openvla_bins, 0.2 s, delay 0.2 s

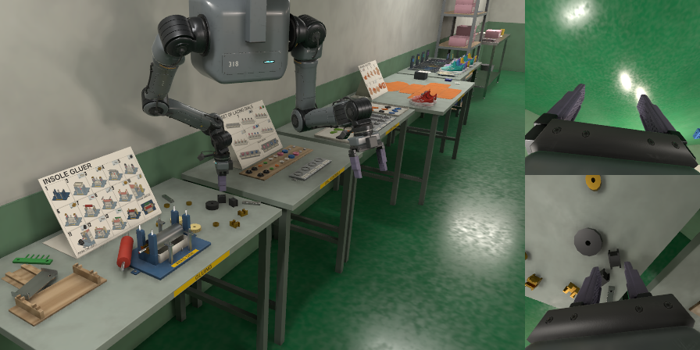R -175 47 2043, -2 93 38, -18 -38 91, 42. L 361 -14 1573, 21 97 11, 89 -24 38, 94. Base. Camera 908, 2 -92 -38

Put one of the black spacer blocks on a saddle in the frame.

127 133 132 130 130 128 114 128 128 128 128 128 128 255 128 128 128
